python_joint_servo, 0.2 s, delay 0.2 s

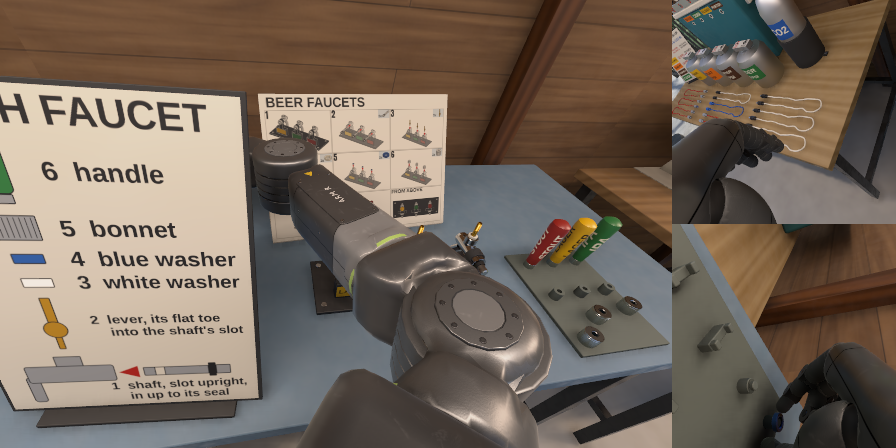R joints 89 31 -87 39 79 -34 -34, 779 -354 25, 37 -40 -84, 80 59 7, 12, tips 15 27 124, 15 66 125, 6 43 74, -10 41 66, -21 39 60. L joints 98 64 -36 131 92 -116 61, 342 270 270, 0 0 -100, -100 0 0, 96, tips 15 12 123, 21 -106 124, 4 -106 125, -13 -107 122, -28 -104 102. Torso joints 232. Base. Head -59 39. Camera 86 -73 466, 33 -67 -67, -85 -51 9
right.servo_j([1.558, 0.539, -1.527, 0.688, 1.379, -0.602, -0.590])
right.gripper.move(0.012)
right.move_thumb(0.015, 0.027, 0.124)
right.move_index(0.015, 0.066, 0.125)
right.move_middle(0.006, 0.043, 0.074)
right.move_ring(-0.010, 0.041, 0.066)
right.move_little(-0.021, 0.039, 0.060)
left.servo_j([1.702, 1.114, -0.634, 2.282, 1.611, -2.017, 1.057])
left.gripper.move(0.096)
left.move_thumb(0.015, 0.012, 0.123)
left.move_index(0.021, -0.106, 0.124)
left.move_middle(0.004, -0.106, 0.125)
left.move_ring(-0.013, -0.107, 0.122)
left.move_little(-0.028, -0.104, 0.102)
torso.move(0.232)
base.move(0.000, 0.000, 0.000)
head.move(-1.032, 0.683)

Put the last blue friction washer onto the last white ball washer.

right.servo_j([1.558, 0.540, -1.527, 0.689, 1.379, -0.602, -0.590])
right.gripper.move(0.004)
right.move_thumb(0.015, 0.032, 0.124)
right.move_index(0.015, 0.061, 0.125)
right.move_little(-0.021, 0.039, 0.059)
